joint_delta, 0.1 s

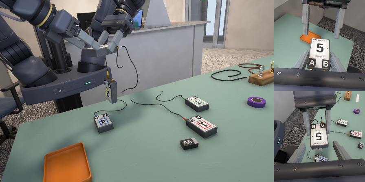R joints -5 36 7 76 26 74 82, 510 -21 299, -15 74 -66, 98 20 0, 74. L joints 3 24 13 98 27 48 94, 497 40 280, 16 -73 -67, -97 -22 1, 55. Torso joints 502. Camera 1022 -207 362, -76 52 -40, 59 80 -9

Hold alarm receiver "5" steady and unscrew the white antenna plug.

R491509502520503468495500 L500500500500500501500490
